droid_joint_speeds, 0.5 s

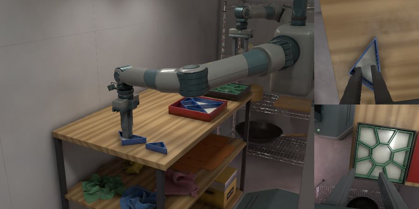R joints 118 66 -101 133 -71 93 -23, 419 -319 228, 0 0 -100, 100 -1 0, 52. L joints 77 69 -82 85 -94 85 16, 581 575 38, -1 1 -100, 2 -100 -1, 20. Torso joints 633. Base. Camera -256 1650 637, 51 -80 -33, -85 -53 -1

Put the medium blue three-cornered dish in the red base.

[0.00, 0.00, 0.00, 0.00, 0.00, 0.00, 0.00, 0.59, -0.04, -0.01, 0.00, -0.02, -0.01, -0.03, -0.01, 0.67, 0.000, 0.000, 0.000, 0.000]
